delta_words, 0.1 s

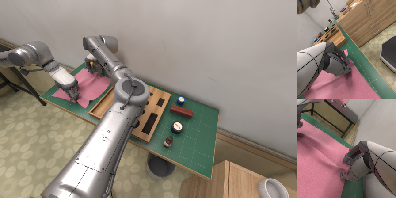R -259 546 606, -1 100 1, -90 -1 44, 31, tips 15 27 134, 25 74 135, 7 74 135, -11 43 71. L -336 557 432, 3 100 -1, -90 3 44, 0, tips 17 -44 135, 24 -65 133, 7 -54 136, -11 -47 60. Base. Camera 574, 7 78 62, 100 -9 0

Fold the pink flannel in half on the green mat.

R left 2 away 1 close 1t500500499i500500500m500500500r500500500 L right 1 down 3 tipaway 0t503469485i499504499m498517491r500500500
